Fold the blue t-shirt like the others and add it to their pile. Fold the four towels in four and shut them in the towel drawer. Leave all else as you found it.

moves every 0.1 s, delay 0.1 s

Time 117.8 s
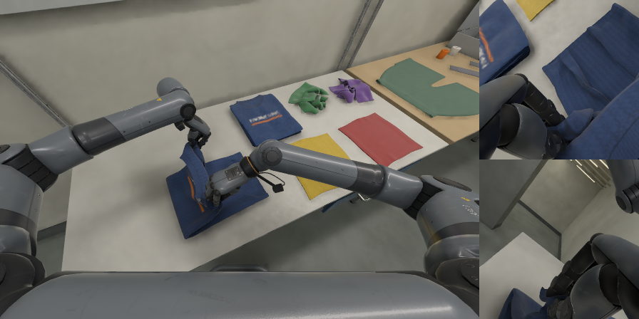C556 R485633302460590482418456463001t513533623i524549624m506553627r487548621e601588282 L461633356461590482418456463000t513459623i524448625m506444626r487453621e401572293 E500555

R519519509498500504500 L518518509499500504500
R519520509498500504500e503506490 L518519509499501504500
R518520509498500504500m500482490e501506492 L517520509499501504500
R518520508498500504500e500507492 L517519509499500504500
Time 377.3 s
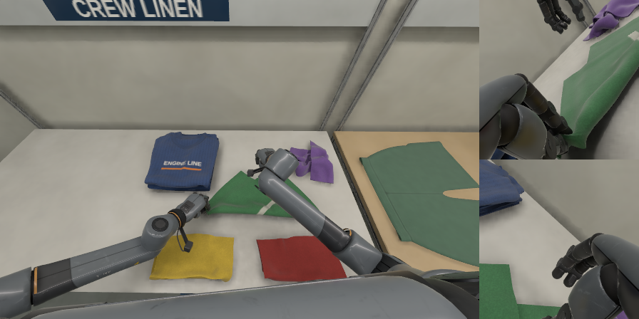C553 R519649353499600505487494599049t517514624i527579625m506580624r484580621e579618260 L468667319518594530452535419000t512460623i524449625m506445626r487453621e383590239 E495552

R474519511
R475524510499502500500e481501513
R479525509
R481524508500501500500
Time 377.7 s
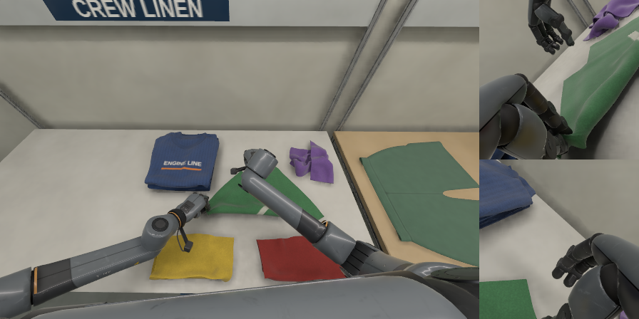C553 R508658358500600504490496599049t517514624i527579625m506580624r484580621e570618266 L468667319518594530452535419000t512460623i524449625m506445626r487453621e383590239 E495552

R485519506500501500500
R490513504500501501500
R495507502
R499502500500500500500
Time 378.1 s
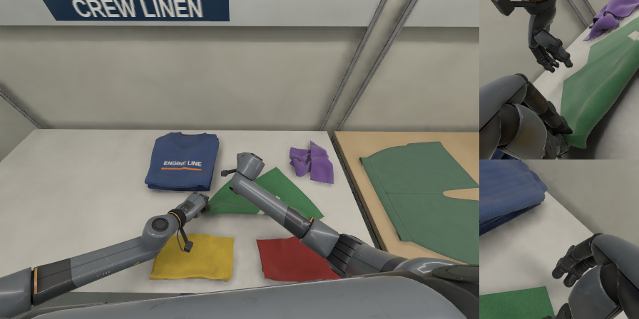C553 R502665360500600503492497600049t517514624i527579625m506580624r484580621e565618268 L468667319518594530452535419000t512460623i524449625m506445626r487453621e383590239 E495552

hold
hold
R500502499
R500504499
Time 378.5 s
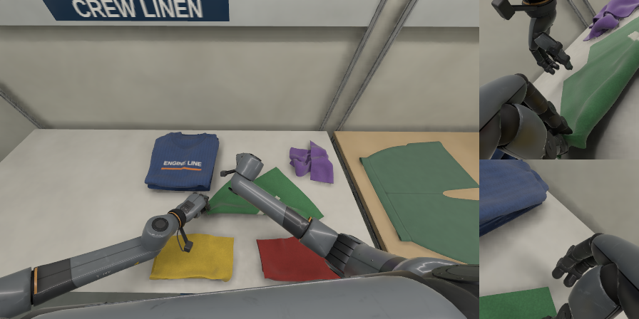C553 R502665360500600503491497600049t517514624i527579625m506580624r484580621e565618268 L468667319518594530452535419000t512460623i524449625m506445626r487453621e383590239 E495552

R500507499
R500508499499500500500
R500509499
R500510499
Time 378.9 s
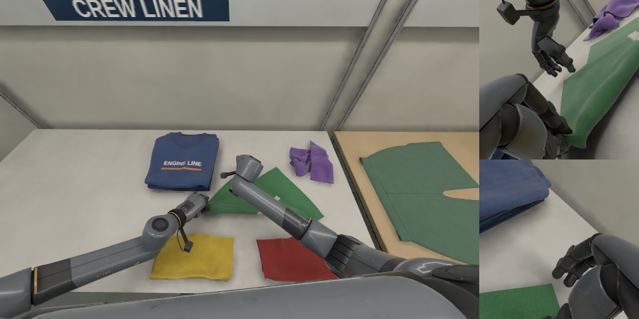C553 R502669360500600502492498600049t517514624i527579625m506580624r484580621e564619267 L468667319518594530452535419000t512460623i524449625m506445626r487453621e383590239 E495552

R500510499
R500509499
R500507499
R500505500499500500500
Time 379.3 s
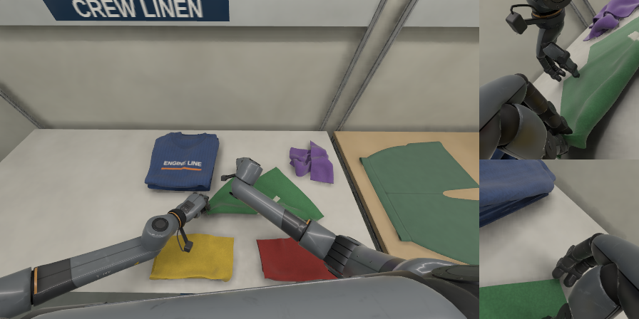C553 R502673359500600502491498600049t517514624i527579625m506580624r484580621e564619267 L468667319518594530452535419000t512460623i524449625m506445626r487453621e383590239 E495552

hold
hold
hold
R501501500
R501502500
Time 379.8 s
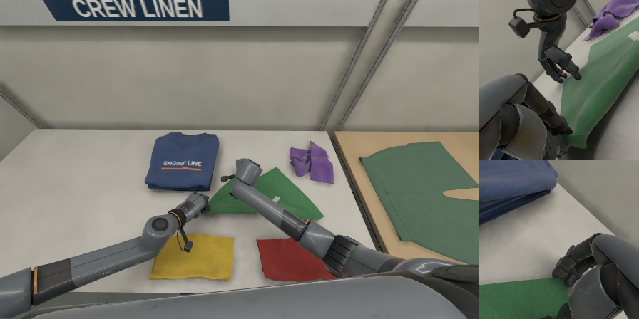C553 R502674359500600501491499600049t517514624i527579625m506580624r484580621e564619267 L468667319518594530452535419000t512460623i524449625m506445626r487453621e383590239 E495552

R500503500
R500504500
R500504500
hold
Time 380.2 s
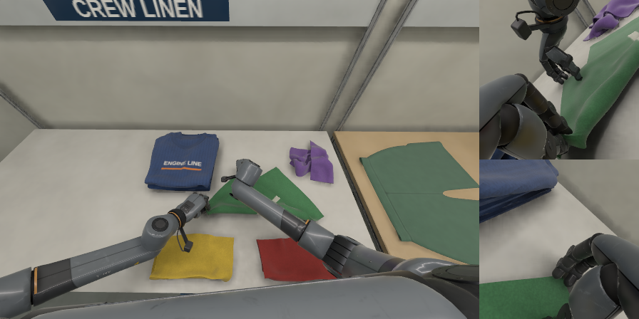C553 R502675359500600501491499600049t516513624i527579625m506580624r484580621e563619267 L468667319518594530452535419000t512460623i524449625m506445626r487453621e383590239 E495552

hold
R500504500t501501500
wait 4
Rt501505500i500495500m500495500r500495500
R501504499
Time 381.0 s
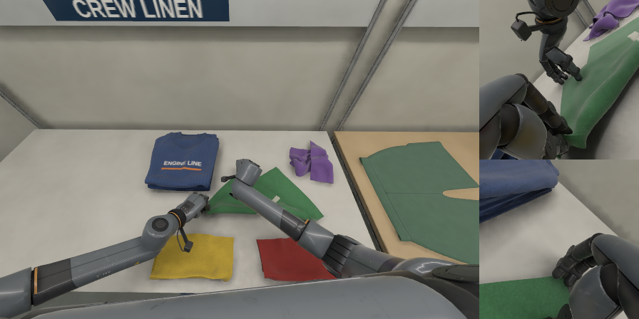C553 R502675360500600501491499600049t516513624i526579625m506580624r485579621e563619268 L468667319518594530452535419000t512460623i524449625m506445626r487453621e383590239 E495552

Ri500495500m500495500r500495500
Rt501505500i500495500m500495500r500494500
Ri499495500m500495500r501494500
Rt501505500i499495500m500495500r501494500
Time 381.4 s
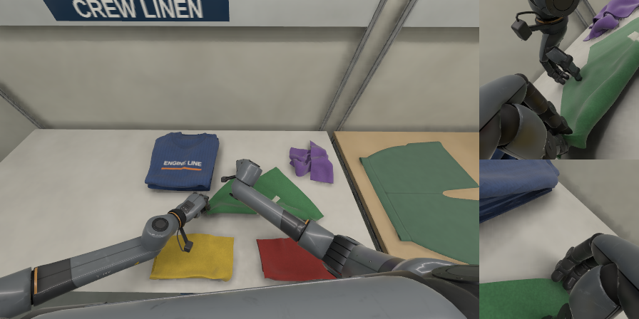C553 R502675359500600501491499600041t516516624i526573625m506573624r485572621e563619267 L468667319518594530452535419000t512460623i524449625m506445626r487453621e383590239 E495552

Rt501505500i499494500m500495500r501494500
Rt500506500i499494500m500495500r501494500
Rt500506500i499494500m500495500r501494500
Rt500507500i499494500m500495500r501494500
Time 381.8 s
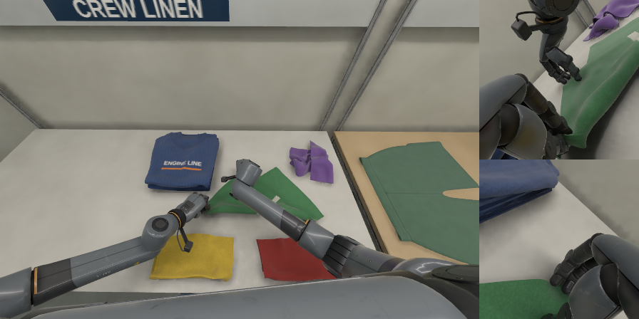C553 R502675359500600501491499600032t516518624i525566625m506567624r486565621e563619267 L468667319518594530452535419000t512460623i524449625m506445626r487453621e383590239 E495552

Rt501507500i499494500m500495500r501494500
Rt501508499i499494499m500495500r501494500
Rt501508499i499493499m500495500r501494499
Rt501508500m500495500r501494499
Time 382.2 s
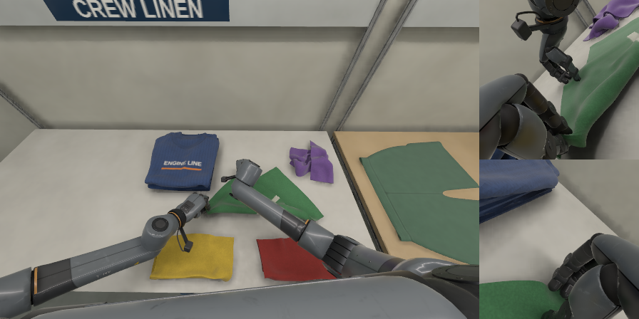C553 R502675359500600501491499600020t516523624i525559625m506561624r487557621e563619267 L468667319518594530452535419000t512460623i524449625m506445626r487453621e383590239 E495552

Ri500496500m500495500r501494500
Rt500506500i500496500m500495500
Rt500508499i500496500m500495500r500495500
Rt500509499i500495500m500495500
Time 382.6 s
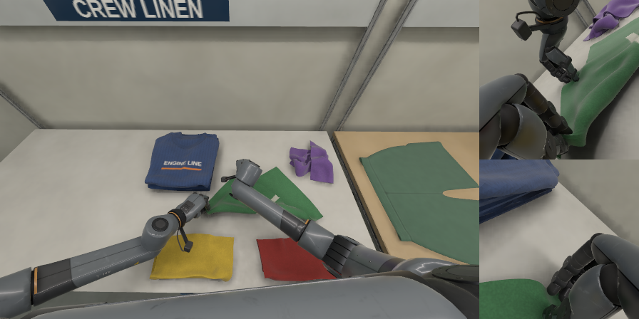C553 R502675359500600501491499600010t516527624i524553625m506554625r487551621e563619267 L468666319518594530452535419000t512460623i524449625m506445626r487453621e383590239 E495552

Rt501508500i500496500m500495500
Rt501502500i500496499m500495500 Lm500517491
Rt502518495i499491497m500495498
Rt504533486i499483492m500491495
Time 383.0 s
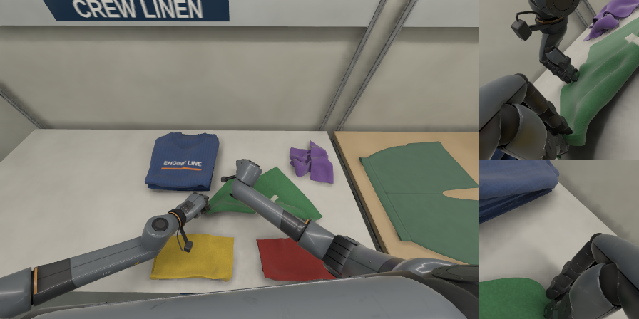C553 R502675360500600501491499600000t517532624i524548624m506549625r487548621e563619267 L468666319518594530452535419000t512460623i524449625m506445626r487453621e383590239 E495552

Rt506542478i498478488m500489493
hold
hold
R501504500i498477487m500490495
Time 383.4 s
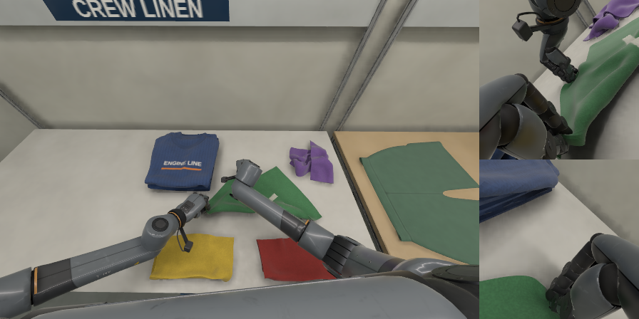C553 R502675359500600501491499600000t515542622i523547624m506546623r487548621e563619267 L468667319518594530452535419000t512460623i524449625m506445626r487453621e383590239 E495552

hold
Rt507534480
Rm500490494
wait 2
R500505500
hold
R501504499
hold
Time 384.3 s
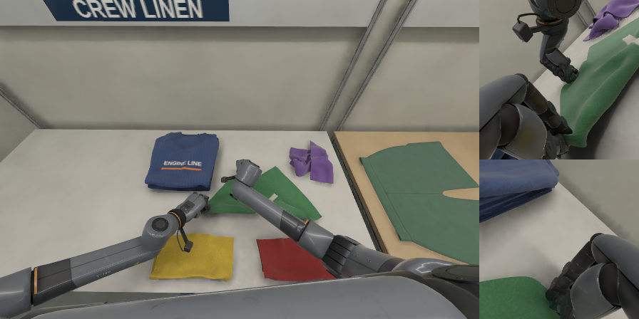C553 R502675360500600502491498600000t515542621i523547624m506546623r487548621e563619267 L468667319518594530452535419000t512460623i524449625m506445626r487453621e383590239 E495552

hold
hold
hold
R500498500500500500500t506530484i499481490m500494496r500503501
R501495499t503509496i500501499m500509500r499515502
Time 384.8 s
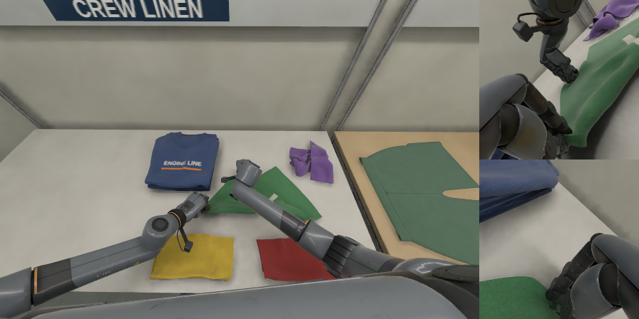C553 R502675359500600502491498600000t515542621i524548624m506546623r487548621e563619267 L468667319518594530452535419000t512460623i524449625m506445626r487453621e383590239 E495552

R501493499501501500500t501480503i502525503m500528502r498524501
R500491499t501469503i503530501m500529502r498525500
R500490499501500500500t501471502i502523500m500520501r499515499
R500490499501500500500i501514498m500512499r499510499
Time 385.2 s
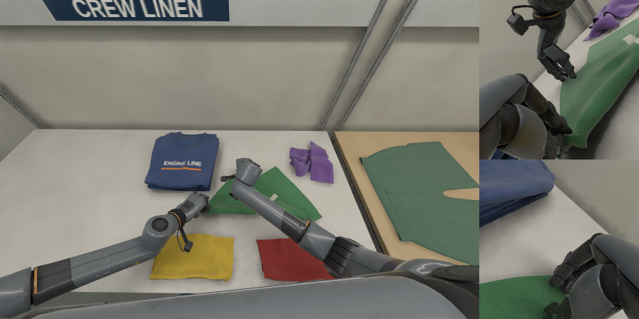C553 R502671359500600503492497600040t517518624i526575626m506574625r485575622e564619266 L468666319518594530452535419000t512460623i524449625m506445626r487453621e383590239 E495552

R500490499501500500500m500507499r499506499
R500491499501500500500t500498500
R500494499
Rr500501500
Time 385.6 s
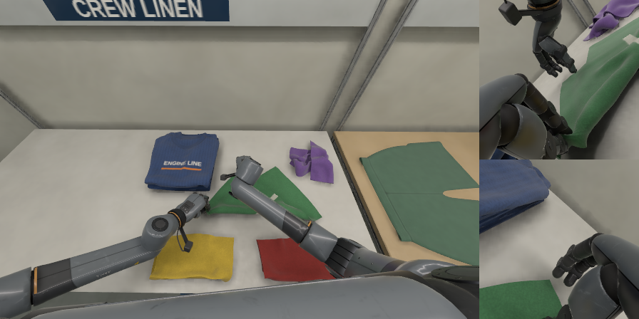C553 R502668359500600504492496600052t517513624i527581624m506581624r484581621e565619265 L468667319518594530452535419000t512460623i524449625m506445626r487453621e383590239 E495552

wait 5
R500501500
R500503500
R499505500500501500500
R498506500
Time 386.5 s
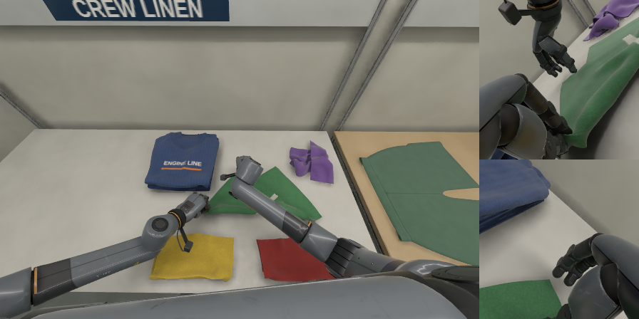C553 R502668359500600504492496600052t517512624i527581624m506581624r484581621e564619265 L468667319518594530452535419000t512460623i524449625m506445626r487453621e383590239 E495552

R498507500500501500500
R498508500500501500500
R498508500500501500500
R498506501
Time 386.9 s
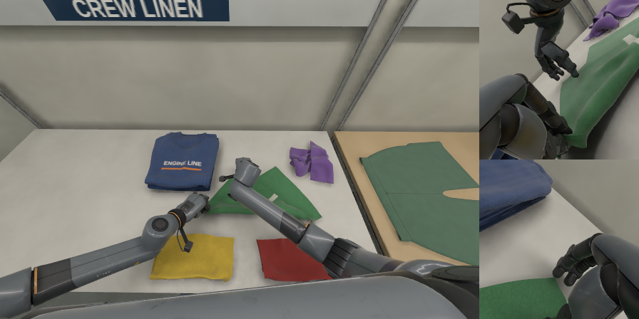C553 R501672359500600504494496600052t517512624i527581624m506581624r484581621e563619265 L468667319518594530452535419000t512460623i524449625m506445626r487453621e383590239 E495552

R499505501500501500500
R499504500
hold
hold
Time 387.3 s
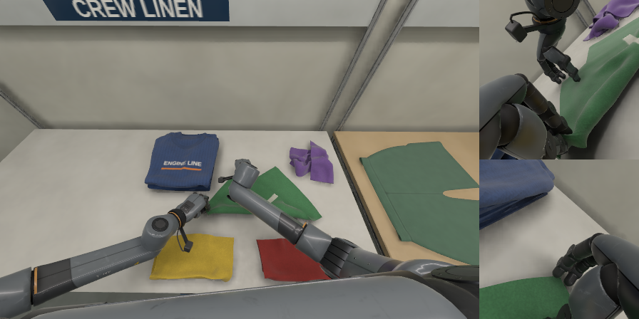C553 R500674359500600504495496600052t517512624i527581624m506581624r484581621e562620266 L468667319518594530452535419000t512460623i524449625m506445626r487453621e383590239 E495552

hold
R501501500
R501502500
R500503500
R500504500
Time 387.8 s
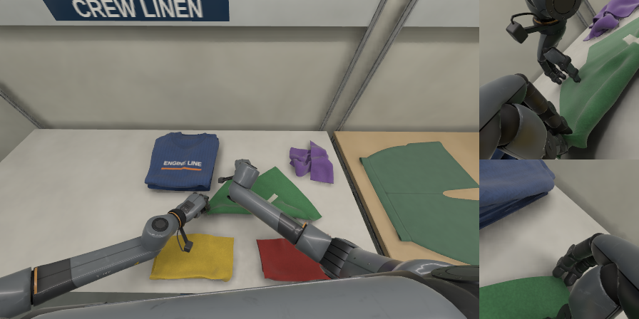C553 R500674359500600504495496600052t517512624i527581624m506581624r484581621e561620266 L468667319518594530452535419000t512460623i524449625m506445626r487453621e383590239 E495552

R500504500
R500504500
hold
hold
R501504500
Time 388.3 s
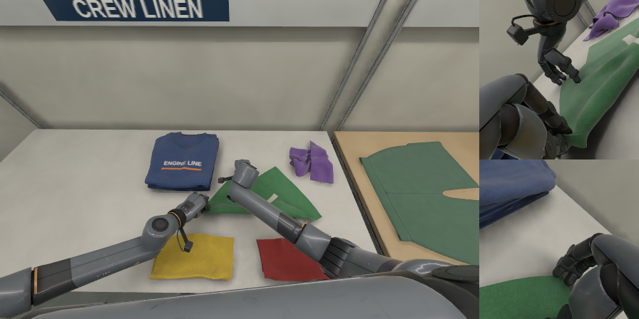C553 R500675359500600504495496600052t516512624i527581624m506581624r484581621e561619266 L468667319518594530452535419000t512460623i524449625m506445626r487453621e383590239 E495552

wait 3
Rt501505500i500495500m500495500r500495500
hold
Ri500495500m500495500r500495500
Rt500505500i500495500m500495500r500495500
Ri500496500m500496500r500495500
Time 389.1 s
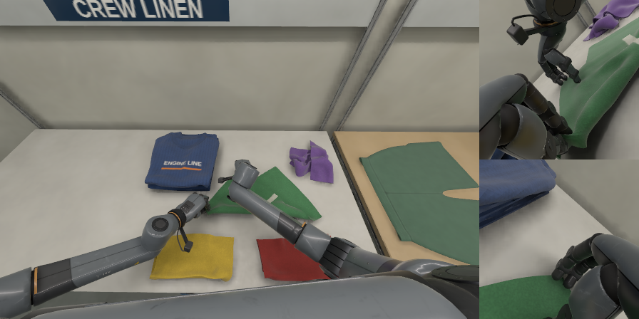C553 R500675359500600504495496600046t516513624i526576624m506576624r485576621e561620266 L468666319518594530452535419000t512460623i524449625m506445626r487453621e383590239 E495552

Rt501505500i500496500m500495500r500495500
Rt501505500i500496500m500496500r500495500
Rt501506500i500496500m500496500r500495500
Ri500496500m500496500r500495500
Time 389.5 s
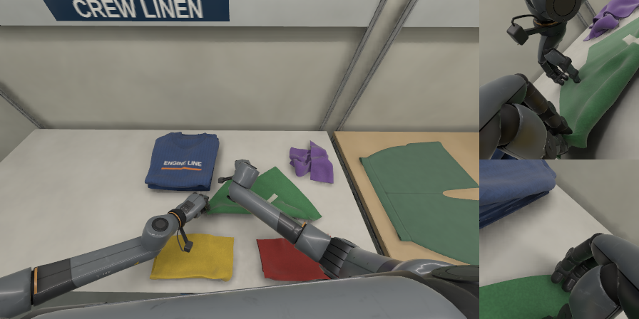C553 R500675359500600504495496600039t516515624i526570624m506570624r485569621e561620266 L468666319518594530452535419000t512460623i524449625m506445626r487453621e383590239 E495552

Rt501506500i500496500m500496500r500495500
Rt501506500i500496500m500496500r500494500
Rt501506500i500496500m500496500r500494500
Rt500507500i500496500m500496500r501494500
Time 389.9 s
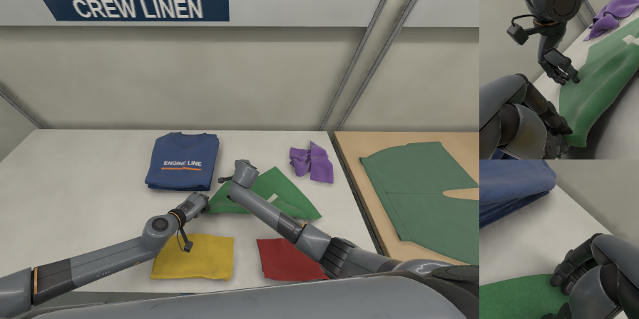C553 R500675359500600504495496600031t516518624i525566624m506565624r486563621e561620266 L468666319518594530452535419000t512460623i524449625m506445626r487453621e383590239 E495552

Rt500507500i500496500m500495500r501494500
Rt500507500i500496500m500495500r501494500
Rt501508500i500495500m500495500r501494500
Rt501509499i500495500m500495500r501494500
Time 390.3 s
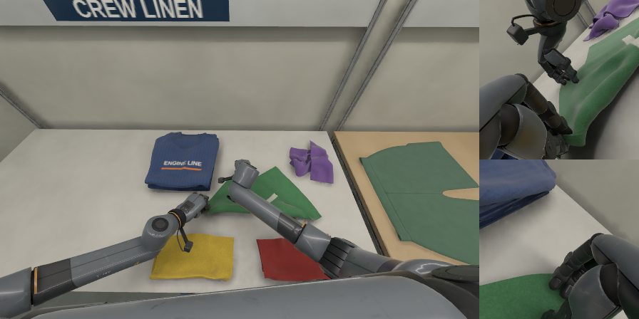C553 R500674359500600504495496600021t516522624i525561625m506560624r487555621e561620266 L468666319518594530452535419000t512460623i524449625m506445626r487453621e383590239 E495552

Rt501509499i500495500m500495500r501494500
Rt501508499i500495500m500495500r500495499
Rt500507500i500495500m500495500
Rt500506500i499494500m500495500
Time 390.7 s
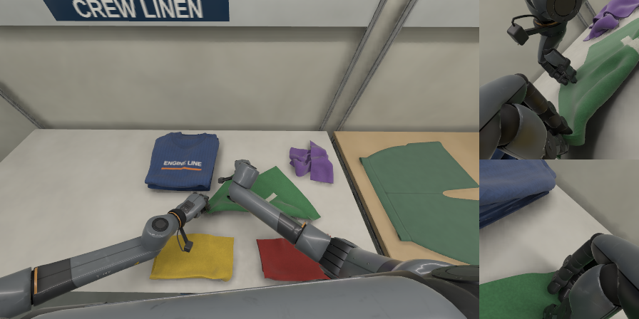C553 R500675359500600504495496600009t517529624i524555625m506554625r487548621e561620266 L468666319518594530452535419000t512460623i524449625m506445626r487453621e383590239 E495552

R501505500t500501500i499494500m500495500
R501505501t501505499i500497499m500499500
R501504501t502520494i499491496m500496497
Rt504535486i499484492m500492495
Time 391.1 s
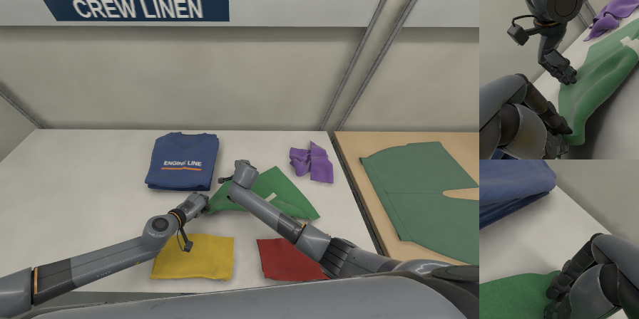C553 R500675359500600504495496600002t516531624i524549624m506550625r487548621e561620266 L468666319518594530452535419000t512460623i524449625m506445626r487453621e383590239 E495552

R501504501t506541479i498479489m500489494
Rt506535480
R501503499m500491495
Rt507533481i498478488m500490495
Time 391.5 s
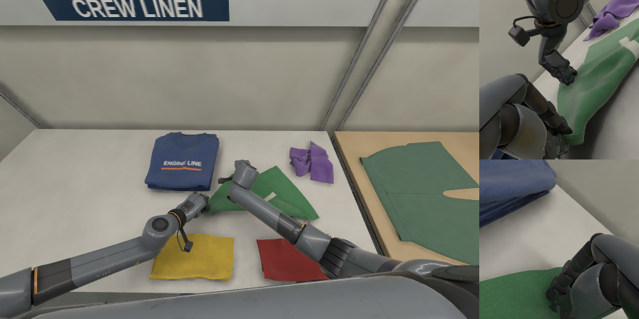C553 R500675359500600504495496600000t515542621i524548624m506547623r487548620e561620266 L468667319518594530452535419000t512460623i524449625m506445626r487453621e383590239 E495552

R501504500i498477488
Rt507533481
Ri498477487m500489494
R501504500t507535480i498477487
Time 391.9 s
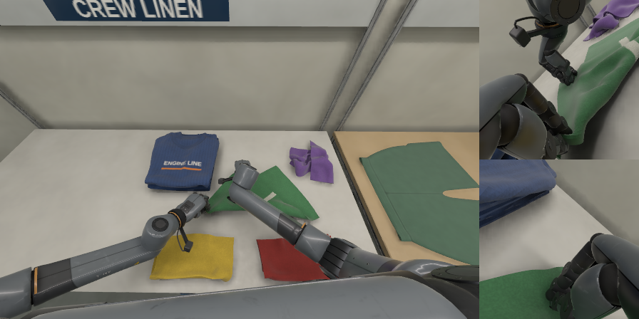C553 R500675359500600505495495600000t515542621i523547624m506546623r487548620e561620266 L468667319518594530452535419000t512460623i524449625m506445626r487453621e383590239 E495552

hold
Rm500489494
R501505500
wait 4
R500497501499502500500t507530484i499482490m500493496r500503501
R500494501499504500500t503508496i500501499m500509500r499516503e501498505
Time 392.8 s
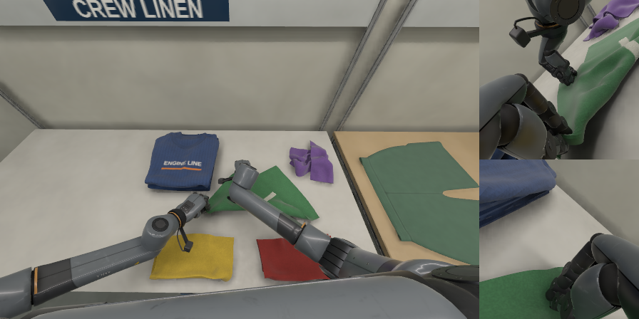C553 R500675359500600504496496600000t515543622i524548624m506547624r487548621e561620266 L468667319518594530452535419000t512460623i524449625m506445626r487453621e383590239 E495552

R499491502499505500500t502480503i502526503m500529502r498525502e503497508
R499489502499505500500t501467503i503530501m500530502r498526500e502497508
R499488501499504500500t501470503m500520501e499498505
R499488501500504500500i501514498m500512499r499510498e497498503
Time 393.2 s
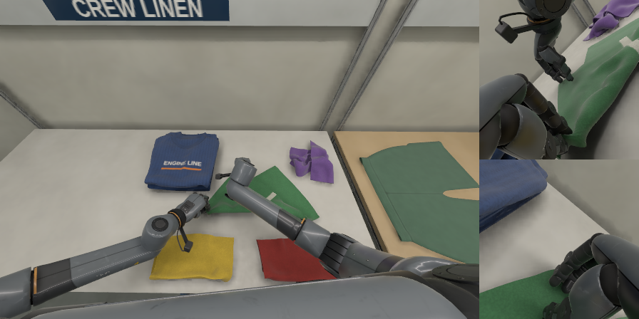C553 R500671360500600503503497600042t517517625i526576626m506576626r485576622e561618269 L468666319518594530452535419000t512460623i524449625m506445626r487453621e383590239 E495552

R498487502500505500500t500495499r499506499e498498505
R499489502499504500500e499497507
R500494501499502500500e500498505
R500498501500501500500r500501500
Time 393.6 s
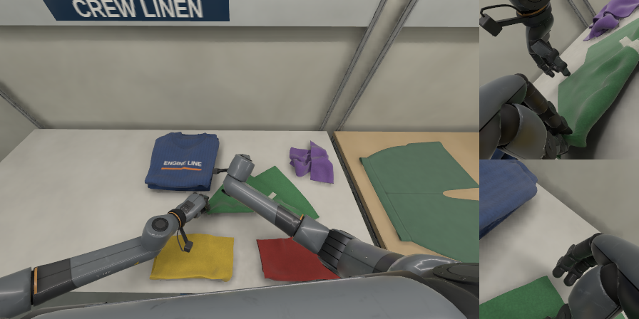C553 R499667360500600502509498600053t517512624i527581624m506582625r484582621e561618271 L468667319518594530452535419000t512460623i524449625m506445626r487453621e383590239 E495552

hold
hold
hold
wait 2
R500502499500501500500
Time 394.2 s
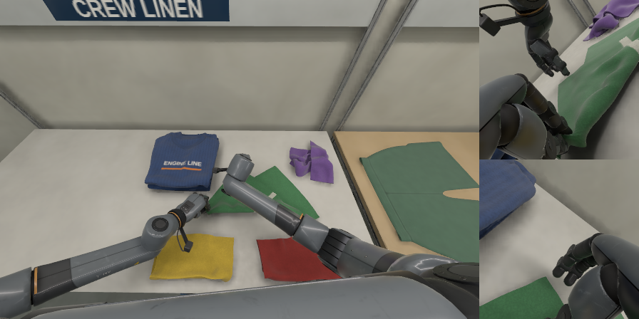C553 R499666361500600502509498600053t517512624i527581624m506582625r484582621e561618271 L468667319518594530452535419000t512460623i524449625m506445626r487453621e383590239 E495552

R499504499500502500500
R498506499500502500500e498499502
R497507499500503500500e500498505
R497508498500504500500e499498505
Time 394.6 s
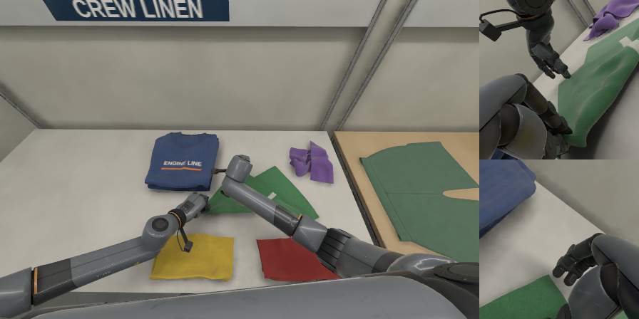C553 R498669360500600502513498599053t517512624i527581624m506582625r484582621e560617272 L468667319518594530452535419000t512460623i524449625m506445626r487453621e383590239 E495552

R497509498500505500500e498498504
R497509498500504500500e498498505
R497508499500504500500e498498505
R498506499500503500500e499498505
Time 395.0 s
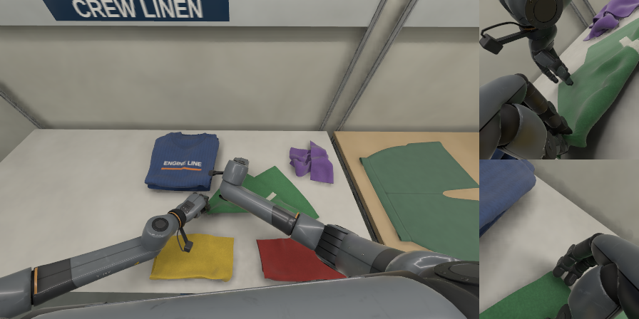C553 R497673360500600502519498598053t517512624i527581624m506582625r484582621e559616274 L468667319518594530452535419000t512460623i524449625m506445626r487453621e383590239 E495552

R499504499e501498505
R500502499500501500500e501498503
R500501500
hold
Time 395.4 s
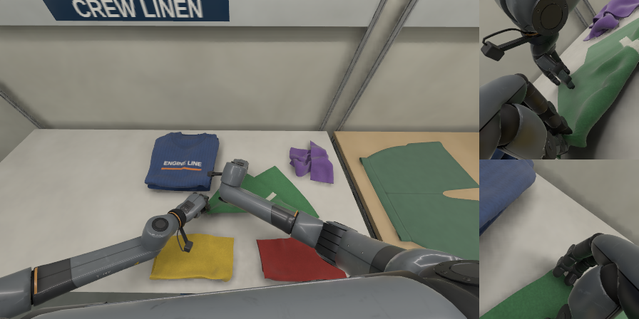C553 R497674359501600502521498598053t517512624i527581624m506582625r484582621e559616275 L468667319518594530452535419000t512460623i524449625m506444626r487453621e383590239 E495552

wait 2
R500501500
R500503500
R500504500
R500504500
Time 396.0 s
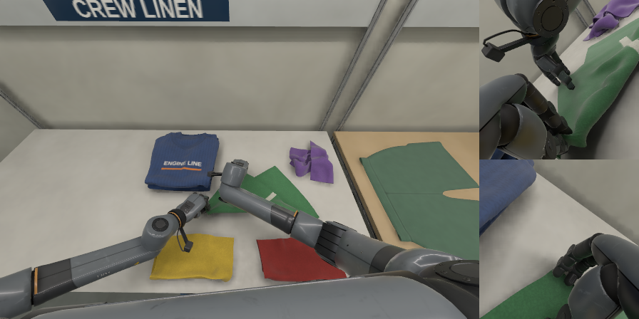C553 R497675359501600502521498598053t517512624i527581624m506582625r484582621e559616275 L468667319518594530452535419000t512460623i524449625m506444627r487453621e383590239 E495552

R500505500
hold
hold
Rt501500500
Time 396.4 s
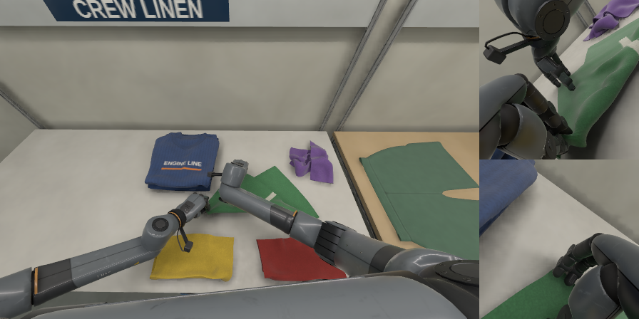C553 R497675360500600502521498598054t516511623i527581624m506582625r484582621e559616275 L468667319518594530452535419000t512460623i524449625m506444627r487453621e383590239 E495552

Rm500501500
R501505499i500501500
hold
R501504499
hold
Rt502500500
hold
Ri500500501
Rt502499501
R501505500499500500500
hold
R500505500499500500500
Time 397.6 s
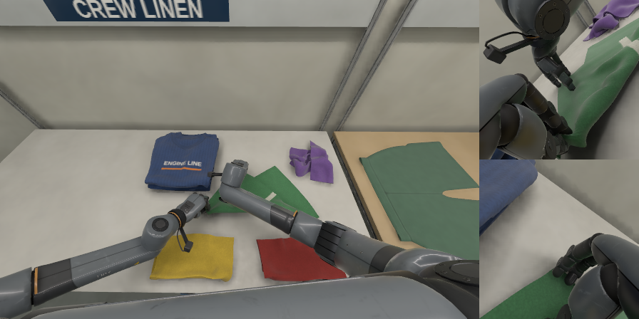C553 R497675360500600501521499598054t517512624i527582625m506582624r484582621e559616276 L468667319518594530452535419000t512460623i524449625m506444627r487453621e383590239 E495552

hold
R501504500
Ri500500499
Rm500500501
R500505499t501500500
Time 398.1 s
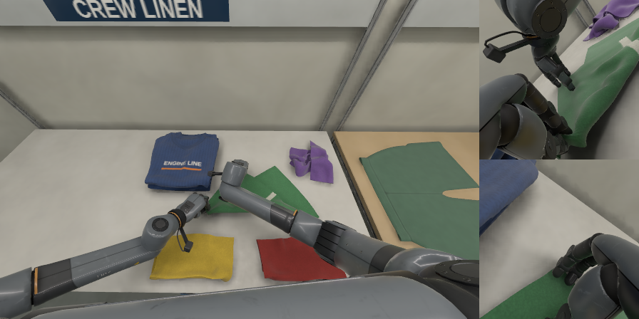C553 R497675360500600501521499598054t517511624i527582624m506582625r484582621e559616276 L468667319518594530452535419000t512460623i524449625m506444627r487453621e383590239 E495552

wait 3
Rt500504500i500495501m500494500r500495500
hold
Rt500505500i500495500r500495500
Ri499494500m500494500r500495500
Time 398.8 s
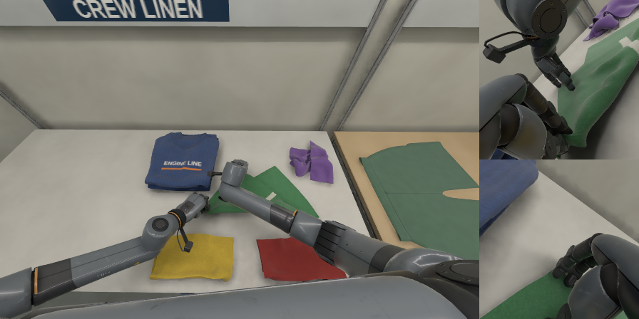C553 R497675360500600501521499598049t516512624i526578625m506578625r485578621e559616276 L468667319518594530452535419000t512460623i524449625m506444627r487453621e383590239 E495552

Ri499494500m500494500r500495500
Rt501505500i499494500m500494500r500495500
Ri499493500m500494500r500495500
Rt500505500i499493500m500494500r500495500
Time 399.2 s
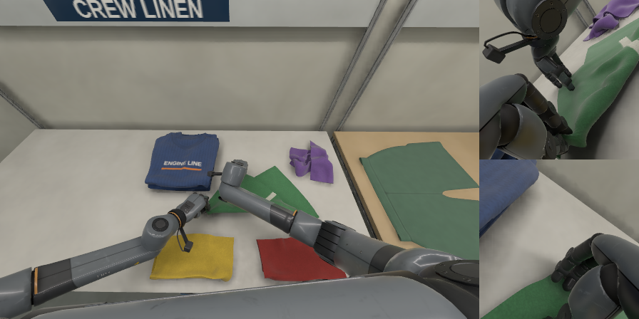C553 R496675360500600501521499598041t516514624i526572625m506572625r485572621e559616276 L468667319518594530452535419000t512460623i524449625m506444627r487453621e383590239 E495552

Rt500506500i499493500m500495500r500495500
R502506500t500506500i499493500m500495500r500495500
Rt501507500i499493500m500495500r500495500
Rt501507500i499493500m500495500r500495500
